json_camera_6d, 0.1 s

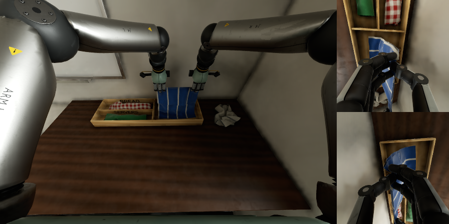R 160 -146 670, -1 43 90, 2 90 -43, 0, tips 0 -3 143, 23 0 143, 0 13 148, -23 4 145. L -47 -143 671, -1 43 90, -1 -90 43, 0, tips 0 4 142, 23 -1 143, 0 -13 148, -23 -3 145. Base. Head 0 46. Camera 616, 0 -69 -72
{"right": {"position": [0.160, -0.146, 0.670], "rotation": [1.000, -0.013, 0.018, 0.020, 0.902, -0.431], "gripper": 0.000, "thumb": [0.000, -0.003, 0.143], "index": [0.023, 0.000, 0.143], "middle": [0.000, 0.013, 0.148], "ring": [-0.023, 0.004, 0.145]}, "left": {"position": [-0.047, -0.143, 0.671], "rotation": [-1.000, 0.006, -0.009, -0.009, -0.903, 0.429], "gripper": 0.000, "thumb": [0.000, 0.004, 0.142], "index": [0.023, -0.001, 0.143], "middle": [0.000, -0.013, 0.148], "ring": [-0.023, -0.003, 0.145]}, "base": [0.000, 0.000, 0.000], "head": [0.000, 0.799]}

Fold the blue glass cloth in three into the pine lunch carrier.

{"right": {"position": [0.161, -0.149, 0.688], "rotation": [1.000, -0.013, 0.017, 0.019, 0.914, -0.405], "gripper": 0.000, "thumb": [0.000, 0.007, 0.137], "index": [0.023, 0.001, 0.143], "middle": [0.000, 0.001, 0.143], "ring": [-0.023, 0.001, 0.144]}, "left": {"position": [-0.048, -0.147, 0.689], "rotation": [-1.000, 0.006, -0.008, -0.009, -0.917, 0.398], "gripper": 0.000, "thumb": [0.000, -0.005, 0.137], "index": [0.023, -0.001, 0.143], "middle": [0.000, -0.001, 0.143], "ring": [-0.023, -0.001, 0.143]}, "base": [0.000, 0.000, 0.000], "head": [0.000, 0.799]}
